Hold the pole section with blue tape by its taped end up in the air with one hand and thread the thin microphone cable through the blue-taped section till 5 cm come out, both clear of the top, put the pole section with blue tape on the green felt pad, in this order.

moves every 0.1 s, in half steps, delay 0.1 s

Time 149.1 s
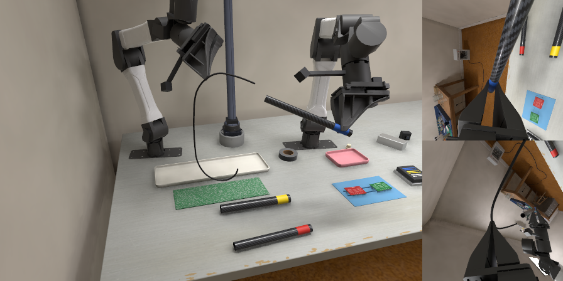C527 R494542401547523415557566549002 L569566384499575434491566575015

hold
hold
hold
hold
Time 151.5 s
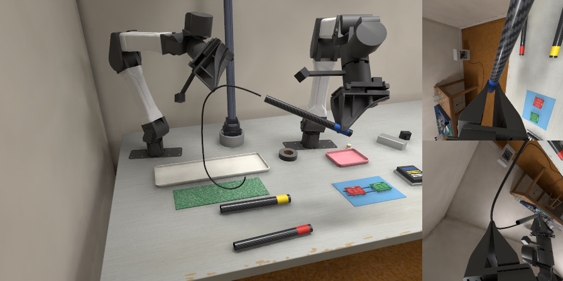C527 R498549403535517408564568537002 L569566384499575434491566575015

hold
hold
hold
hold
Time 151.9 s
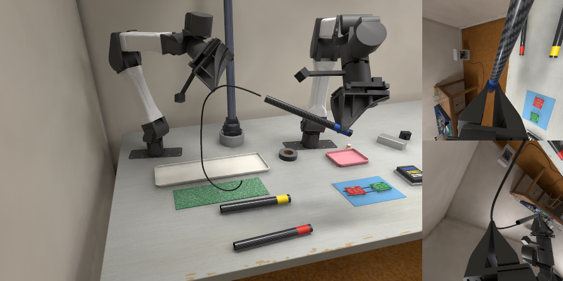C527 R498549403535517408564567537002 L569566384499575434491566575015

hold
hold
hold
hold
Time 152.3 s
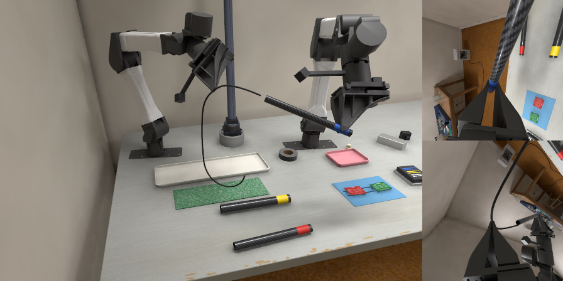C527 R498549403535517408564567537002 L569566384499575434491566575015

hold
hold
hold
hold
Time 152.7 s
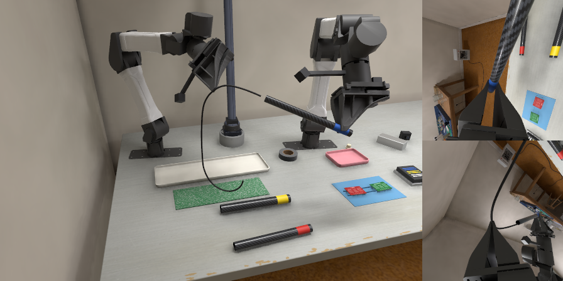C527 R498549403535517408564567537002 L569566384499575434491566575015

hold
hold
hold
hold
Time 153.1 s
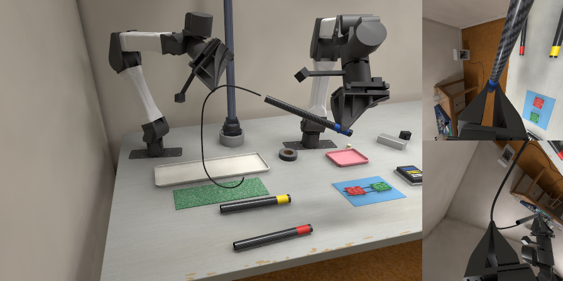C527 R498549403535517408564567537002 L569566384499575434491566575015

hold
hold
hold
hold
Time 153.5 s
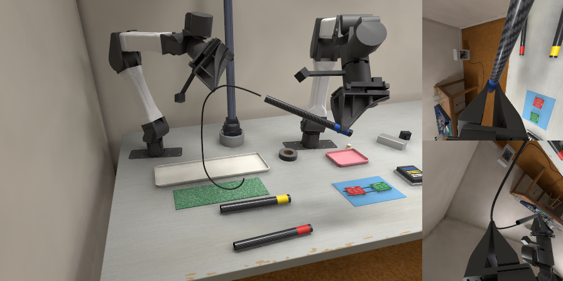C527 R498549403535517408564567537002 L569566384499575434491566575015

hold
hold
hold
hold
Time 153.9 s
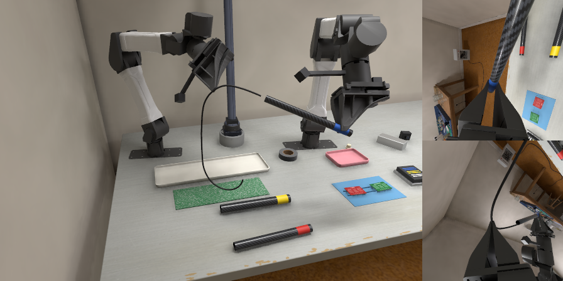C527 R498549403535517408564567537002 L569566384499575434491566575015

hold
hold
hold
hold
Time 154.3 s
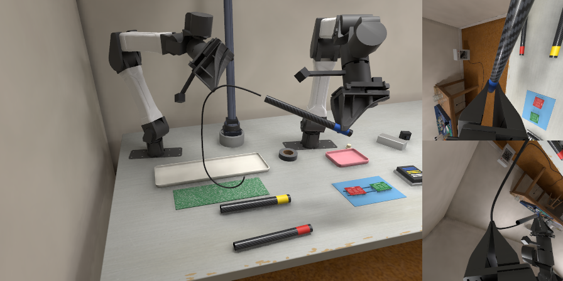C527 R498549403535517408564567537002 L569566384499575434491566575015

hold
hold
hold
R503504493
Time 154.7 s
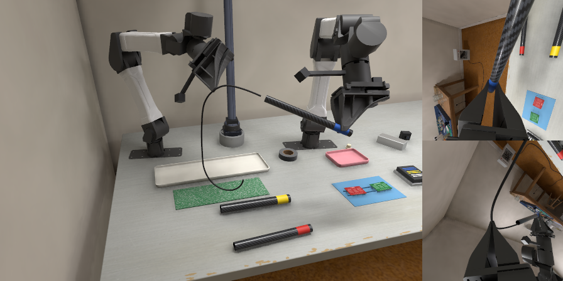C527 R498549403535517408564567537002 L569566384499575434491566575015

R507506490
R510504489
R509502491
R512500492
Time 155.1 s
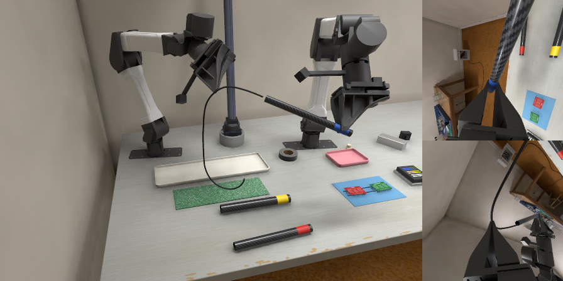C527 R499550402535517408564567537002 L569566384499575434491566575015

R517496492
R520498490498500499500
R526502492497500501500
R532504493497500512500
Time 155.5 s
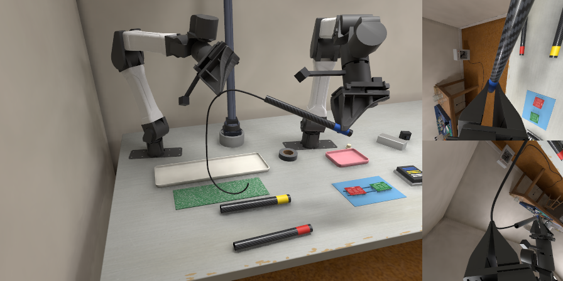C527 R503552400535518408563568537002 L569566384499575434491566575015

R537502495494502522500
R536498495494502528500
R530498496494502532500
R526496497494504537500
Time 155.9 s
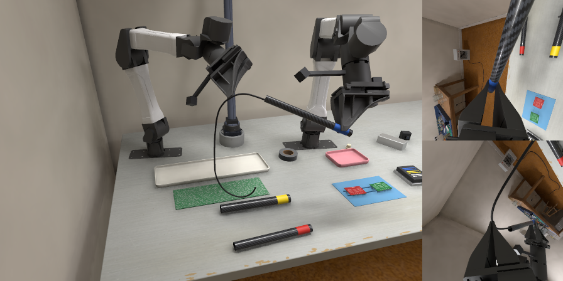C527 R509552399532520407553578535002 L569566384499575434491566575015

R528498497494504537500
R528498497494502537500
R526498497494502537500
R524494496493504539500 L503492499
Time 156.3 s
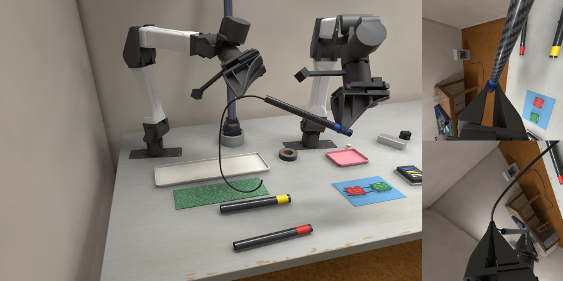C527 R514552399524524406532589531002 L569566384499575434491566575015

R526490497493504539500 L504488500
R526484497494502537500 L503480499
R526480497494502537500 L503476499
R523478498494504537500 L503472499
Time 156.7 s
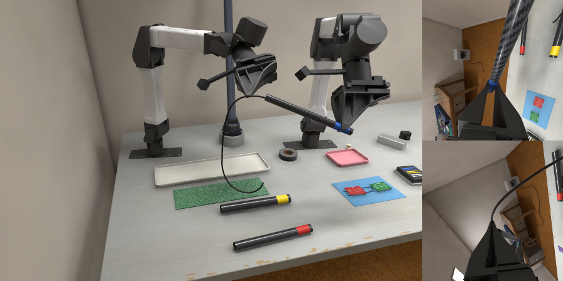C527 R519550398516525405509596527002 L569564384499575434491566574015

R522478499495504535500 L500474500
R520476500495502529500 L500476500
R515478500498500519500 L503478499
R506484501499500511500 L503482499
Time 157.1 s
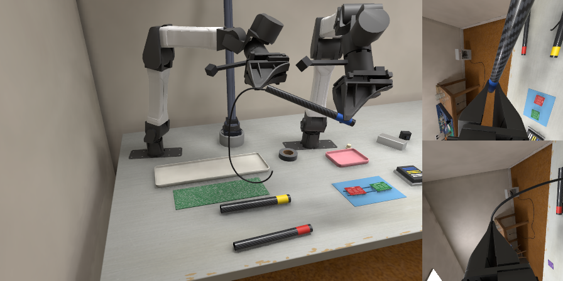C527 R523545397509525404490597524002 L569560385499574433491566574015

R503488499 L504486497
hold
hold
R504500502499500502500
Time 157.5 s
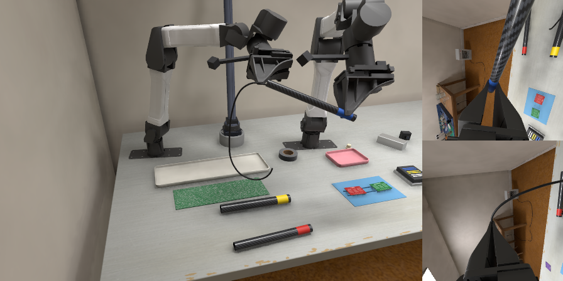C527 R523543397509525404488596524002 L569558385499574433491566574015

R502500501
hold
hold
hold
